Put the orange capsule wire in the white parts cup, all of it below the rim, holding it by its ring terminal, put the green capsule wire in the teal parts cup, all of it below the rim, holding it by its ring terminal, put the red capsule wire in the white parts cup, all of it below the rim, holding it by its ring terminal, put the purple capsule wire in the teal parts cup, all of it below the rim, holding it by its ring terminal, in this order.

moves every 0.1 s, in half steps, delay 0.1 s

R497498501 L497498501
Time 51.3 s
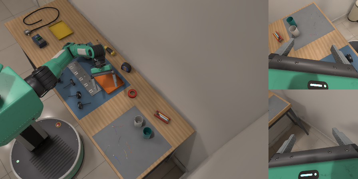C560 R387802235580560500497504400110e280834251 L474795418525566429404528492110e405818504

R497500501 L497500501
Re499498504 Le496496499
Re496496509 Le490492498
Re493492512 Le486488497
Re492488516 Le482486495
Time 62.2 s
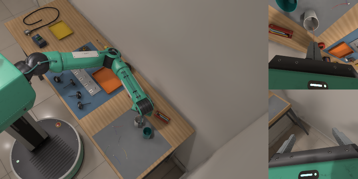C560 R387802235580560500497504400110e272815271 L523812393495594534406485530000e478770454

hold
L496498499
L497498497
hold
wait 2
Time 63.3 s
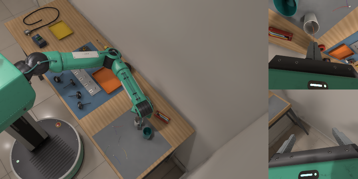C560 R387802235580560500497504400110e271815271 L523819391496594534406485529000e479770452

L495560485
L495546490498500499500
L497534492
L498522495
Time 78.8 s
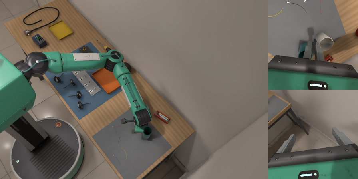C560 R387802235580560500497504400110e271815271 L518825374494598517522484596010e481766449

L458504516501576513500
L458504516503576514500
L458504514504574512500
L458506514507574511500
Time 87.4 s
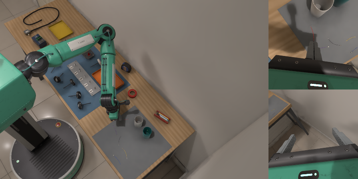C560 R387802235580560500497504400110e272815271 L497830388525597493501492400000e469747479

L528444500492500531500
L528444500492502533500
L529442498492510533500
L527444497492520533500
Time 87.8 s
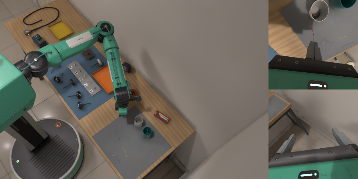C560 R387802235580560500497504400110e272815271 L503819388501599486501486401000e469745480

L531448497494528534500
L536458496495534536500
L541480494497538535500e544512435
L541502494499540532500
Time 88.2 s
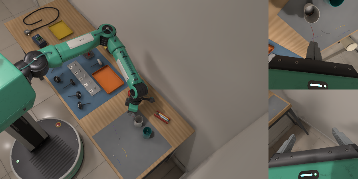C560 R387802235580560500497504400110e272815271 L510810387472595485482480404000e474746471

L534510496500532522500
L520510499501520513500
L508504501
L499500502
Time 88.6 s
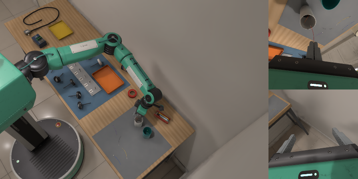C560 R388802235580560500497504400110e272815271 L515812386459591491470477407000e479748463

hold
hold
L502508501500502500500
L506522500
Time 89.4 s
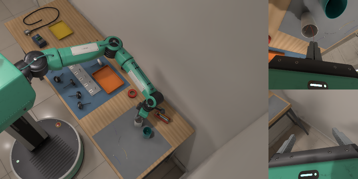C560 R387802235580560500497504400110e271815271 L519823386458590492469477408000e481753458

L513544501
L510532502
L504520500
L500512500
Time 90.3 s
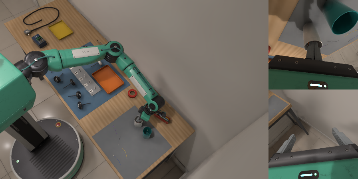C560 R387802235580560500497504400110e271815271 L521832386458591492469477408002e482757455

hold
hold
hold
hold
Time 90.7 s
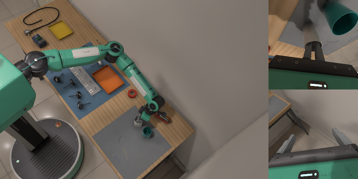C560 R387802235580560500497504400110e271815271 L522832386458591491470477408010e482757454

L497486501
L496474500501502498500e500484504
L490462498500506496500
L482462495499510491500
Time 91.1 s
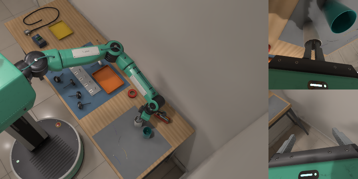C560 R388802235580560500497504400110e271815271 L521830386459591492469477408010e482755455

L469476491497516484500
L460492487495522479500
L453502482494526476500
L453506484494528476500
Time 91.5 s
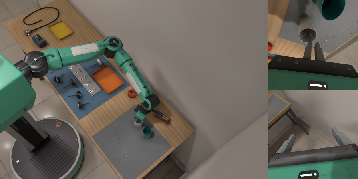C560 R387802235580560500497504400110e271815271 L515825384470595494454480413010e479752462

L451508483492528476500
L451508483490528475500
L451506483488528476500
L450506485487528478500
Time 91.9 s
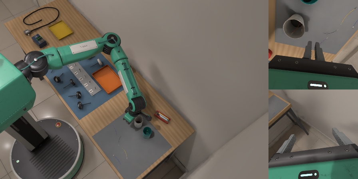C560 R387802235580560500497504400110e272815271 L505828380486599494434486426010e476751467

L452512486487526478500
L456518486485528477500
L460524487483528478500
L463530490482528480500
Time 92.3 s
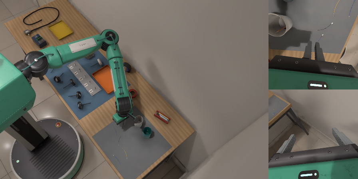C560 R387802235580560500497504400110e272815271 L497831377501599485419492442010e474751472

L467532492481526482500
L469534491480526484500
L471534493480526484500
L471530493480524486500
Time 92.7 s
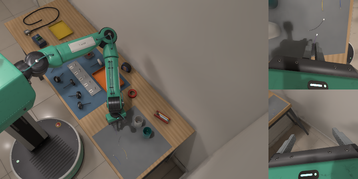C560 R387802235580560500497504400110e272815271 L490839375509595471408497460010e471751476

L476522495485520490500
L484514496489512494500
L493506497495506496500
L496500499
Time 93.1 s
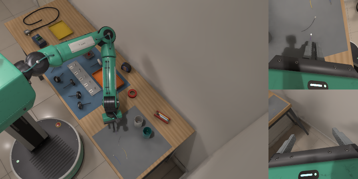C560 R387802235580560500497504400110e272815271 L487843374511591461404500472010e469752477

hold
hold
L505502493
L513508483
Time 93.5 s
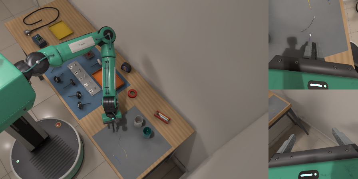C560 R387802235580560500497504400110e272815271 L486843374511591461404500472010e469752477

L520516471e520516469
L524518466e522518464
L516516474e517514472
L509512488
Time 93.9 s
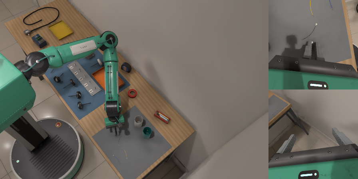C560 R388802235580560500497504400110e272815271 L491847367511591461404500472010e473756471

L501510498
L497508501
L497506501
L500504500
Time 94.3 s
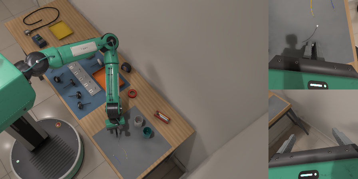C560 R387802235580560500497504400110e272815271 L492849367511591461404500472010e474757470

hold
hold
L500500500498500499490
hold
L497500501
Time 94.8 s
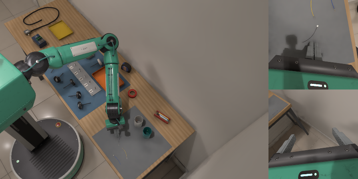C560 R387802235580560500497504400110e272815271 L492849367512591460404500472000e474757470

hold
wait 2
L499494502
L501486503500496500500
L506474500494486498500
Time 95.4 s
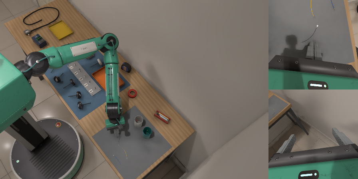C560 R387802235580560500497504400110e272815271 L492848367512591461404500471000e473756470

L511466500491474496500
L514464503489466494500
L516466504489462494500
L516470504488464493500
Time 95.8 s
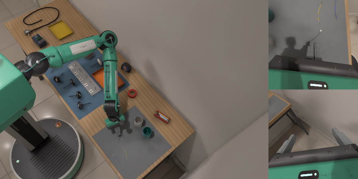C560 R387802235580560500497504400110e272815271 L495842367525587458413501451000e471755474

L515472501490466492500
L515472501491466490500
L515472501493468491500
L514472503493468491500
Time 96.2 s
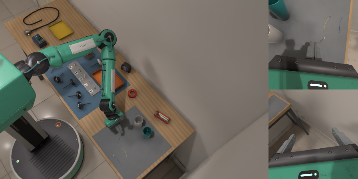C560 R387802235580560500497504400110e272815271 L498836368540582460428502431000e471755475

L514472503493470491500
L514474503493470491500
L513474505493470489500
L514472503494470487500
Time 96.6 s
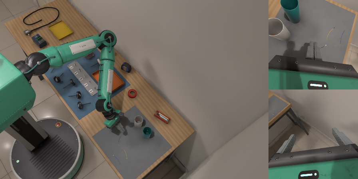C560 R387802235580560500497504400110e272815271 L502830368555577466445502417000e471757474

L514472503496470488500
L514470503496470488500
L514470503496472488500
L516470504497472486500
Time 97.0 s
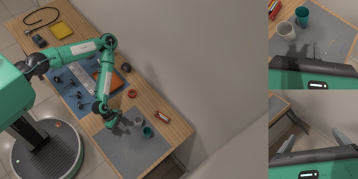C560 R387802235580560500497504400110e272815271 L505824369567570476464503407000e472760471

L518472503497472484500e516514470
L523474502497472484500
L526476504499474485500
L528480504500474483500
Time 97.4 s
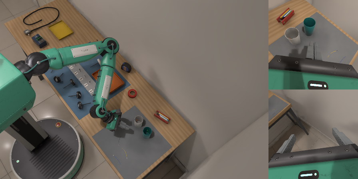C560 R387802235580560500497504400110e272815271 L509819369578562489483504401000e475763465

L531482503500474483500
L535486503500476483500
L539486504501476481500
L542486503501478479500
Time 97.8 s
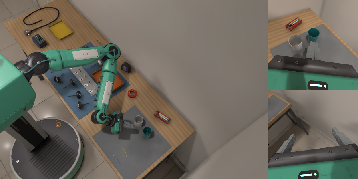C560 R387802235580560500497504400110e272815271 L517816370586551504502505400000e477768458

L544484504503480480500
L545484504504482478500
L548484503505482476500
L552484503505482474500
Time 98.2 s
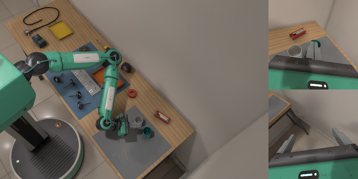C560 R387802235580560500497504400110e272815271 L527813370591537518517506402000e479771451

L554482503507484475500
L554482503507488475500
L551482502507490477500
L542484503505492481500
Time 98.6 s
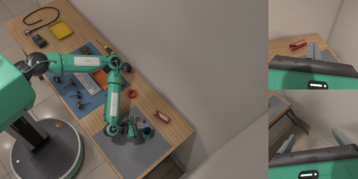C560 R387802235580560500497504400110e271815271 L538809371594519528528507404000e480773444

L531488503506494485500
L516494502504496491500
hold
hold
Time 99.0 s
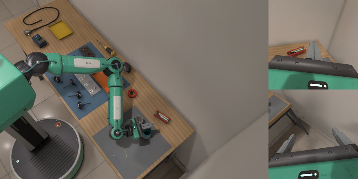C560 R387802235580560500497504400110e271815271 L542808371594512532531507405000e481774441

hold
L496508500
L494520500
L490536498
L485546499
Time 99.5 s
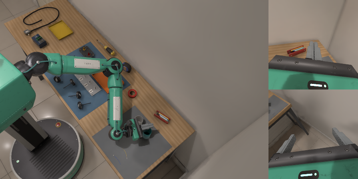C560 R387802235580560500497504400110e271815271 L542812371594512532531507405000e480776440

L482552497e496520483
L484550498
L488540498
L492528499499500502500
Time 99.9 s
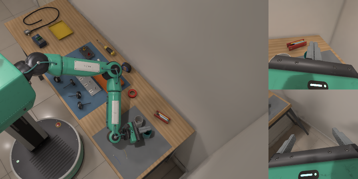C560 R387802235580560500497504400110e271815271 L539822370594511532531507405000e479779438

L494516500
L496510500
hold
L497500501
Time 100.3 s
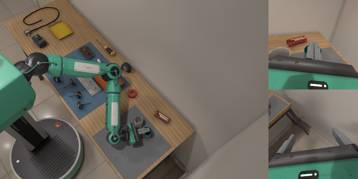C560 R387802235580560500497504400110e271815271 L538825370594512532531507405000e478782437

hold
hold
L499498502500500500518
hold
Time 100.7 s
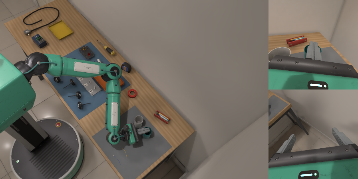C560 R387802235580560500497504400110e271815271 L538826370594512532531507405013e478782437

hold
hold
hold
hold
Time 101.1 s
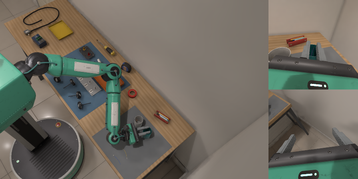C560 R387802235580560500497504400110e271815271 L538826370594512532531508405018e478782437

L497490501
L496480500497500503500
L494470500494500511500
L492468499492502521500
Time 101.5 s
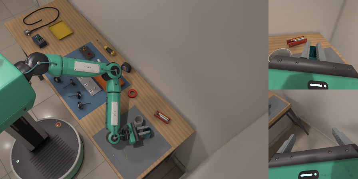C560 R387802235580560500497504400110e271815271 L538822369594516531531506405018e479780438

L487472499489502528500
L485476499487500534500
L484478496487500536500
L484480496487502534500
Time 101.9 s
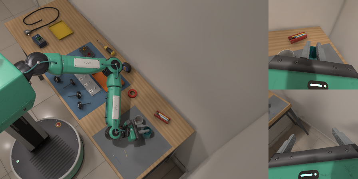C560 R387802235580560500497504400110e271815271 L535818369587540529529505404018e480775443

L484480498487502534500
L484480498487502536500
L484480498487502536500
L484480496487502536500
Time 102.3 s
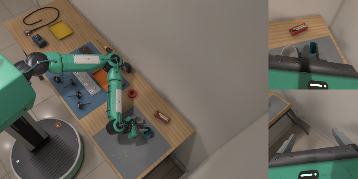C560 R387802235580560500497504400110e271815271 L532815368576560523527503404018e480771447

L485482499487500536500
L486484497488500532500
L488486498491500524500
L492490499494502517500
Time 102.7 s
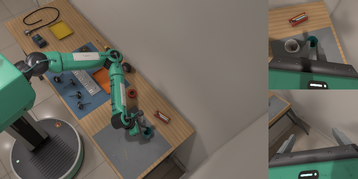C560 R387802235580560500497504400110e271815271 L530811367560578516526501403018e480768450

L496492500
hold
L497498501
hold
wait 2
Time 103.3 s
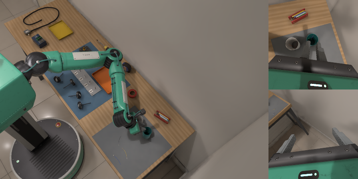C560 R387802235580560500497504400110e271815271 L529810367556582514525500403018e480767451

L497498501500500500540
L497498501500500500540
L497498501500500500540
L499498502500500500540
L500498500500500500540
